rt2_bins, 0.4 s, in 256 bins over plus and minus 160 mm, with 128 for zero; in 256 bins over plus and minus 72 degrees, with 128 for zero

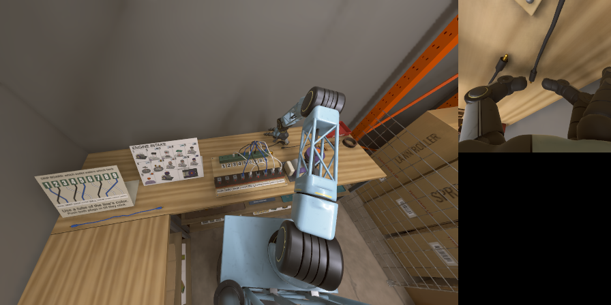R 894 -167 30, 25 -14 -96, 66 74 7, 26, tips 0 -26 158, 30 124 157, 0 23 160, -30 124 157. Base. Head 3 53. Camera 15 206 1004, 60 3 -80, 5 -100 0

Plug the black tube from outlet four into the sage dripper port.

0 128 127 107 128 128 129 212 128 128 128 128 128 128 128 128 128 128 128 128 128 128 128 128 128
